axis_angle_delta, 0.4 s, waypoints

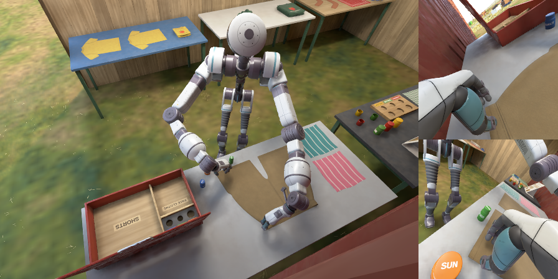R 687 -57 48, 0 0 -100, -62 78 0, 39, tips 21 28 153, 30 89 154, 6 88 154. L 980 267 49, 0 0 -100, -62 78 0, 41, tips 22 -27 153, 30 -88 154, 6 -89 154. Base. Camera 1449 -23 1369, -61 -9 -78, -16 99 0

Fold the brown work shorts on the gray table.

right position: -0.1 0.4 -2.6; rotation: 0.15 -0.99 -0.05 0.1; gripper: 3.9; thumb: 0.0 0.0 0.0; index: 0.0 0.0 0.0; middle: 0.0 0.0 0.0
left position: -0.2 -0.2 -2.6; gripper: 4.0; thumb: 0.0 0.0 0.0; index: 0.0 0.0 0.0; middle: -0.1 0.0 0.0
base: 0.0 0.0 0.0
